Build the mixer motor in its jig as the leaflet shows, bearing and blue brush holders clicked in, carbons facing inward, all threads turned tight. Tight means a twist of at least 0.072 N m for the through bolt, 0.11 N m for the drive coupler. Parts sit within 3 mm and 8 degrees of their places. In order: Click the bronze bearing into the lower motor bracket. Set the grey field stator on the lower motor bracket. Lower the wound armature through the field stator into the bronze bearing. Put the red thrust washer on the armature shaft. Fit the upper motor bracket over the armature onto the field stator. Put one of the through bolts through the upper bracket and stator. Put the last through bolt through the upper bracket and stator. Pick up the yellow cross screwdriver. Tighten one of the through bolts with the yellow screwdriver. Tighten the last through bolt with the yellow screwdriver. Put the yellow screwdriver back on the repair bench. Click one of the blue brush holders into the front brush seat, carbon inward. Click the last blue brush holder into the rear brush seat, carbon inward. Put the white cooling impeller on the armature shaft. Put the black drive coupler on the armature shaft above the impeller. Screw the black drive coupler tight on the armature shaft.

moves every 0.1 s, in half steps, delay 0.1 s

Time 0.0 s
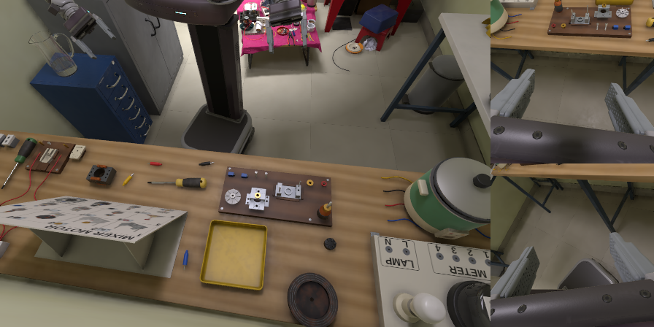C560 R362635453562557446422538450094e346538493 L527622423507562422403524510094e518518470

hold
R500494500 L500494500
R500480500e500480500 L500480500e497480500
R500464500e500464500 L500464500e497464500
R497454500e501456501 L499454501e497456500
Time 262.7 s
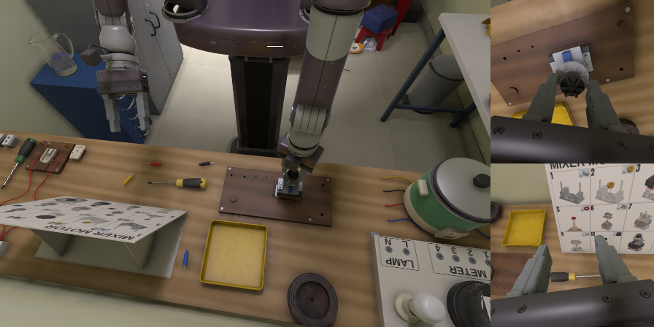C560 R427609336503563422400500496058e440510406 L526648328500600500588500453039e531524349

L500500503500386503500
L501500501501386501500
L501498501501386501500
L501498501500386500500
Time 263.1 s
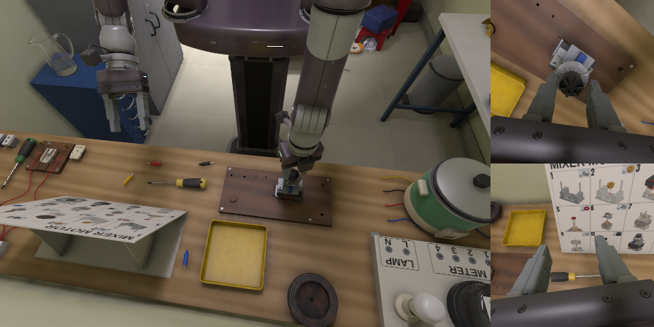C560 R427609336503563422400500496058e440510406 L526648328500600500593500538039e531524349

L500498503499386501500
Re501500499 L500498503499386501500e499498493
L501498501501386501500
L501500501501386501500
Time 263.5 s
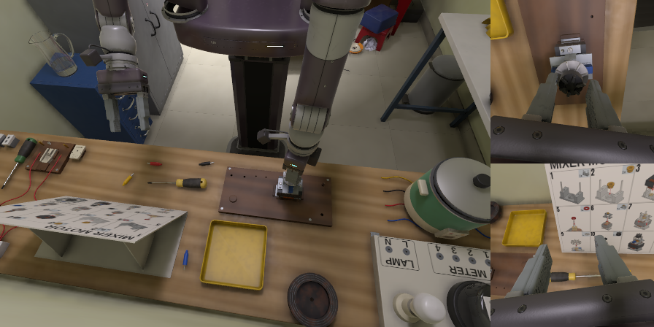C560 R427609336503563422400500496058e440510406 L526648328500600500531500595039e531523349

L501500501499388501500
L500498503499414501500
L500498503500458500500
hold
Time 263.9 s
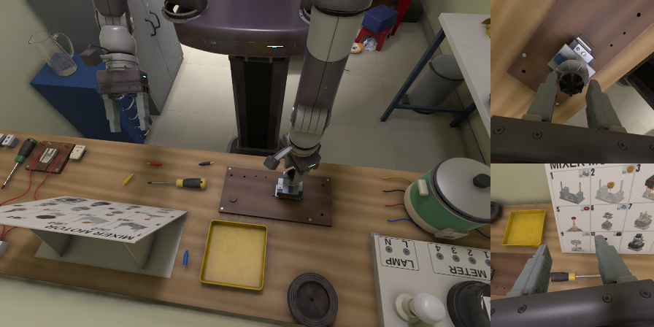C560 R427609336503563422400500496058e440510406 L526648328500600500451500587039e531524348

L500498500
hold
L501498501500500500460
hold
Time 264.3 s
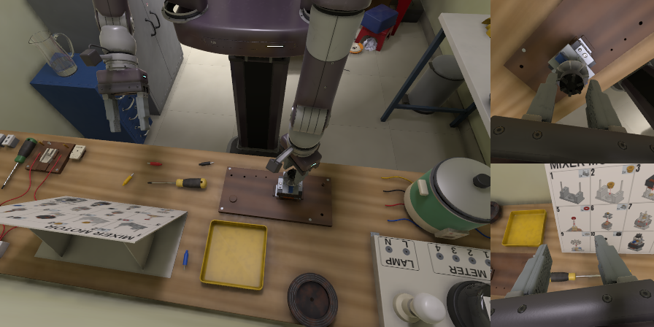C560 R427609336503563422400500496058e440510406 L526648328500600500450500586039e531524348

hold
hold
L501502501
L501506501
L501510501499526501500
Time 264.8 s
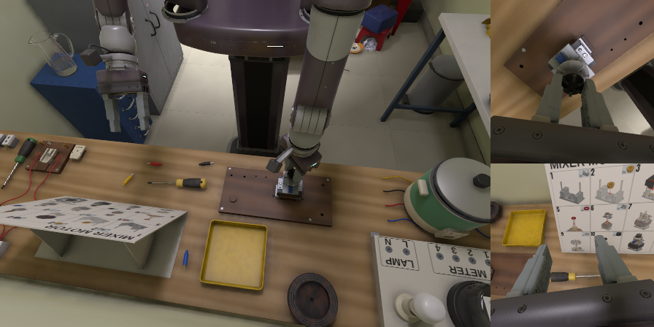C560 R427609336503563422400500496058e440510406 L526648328500600501450500586027e531524348

L501510501497572500500
L501510501499604499500
L501510501500614497500
L500510503500614500500
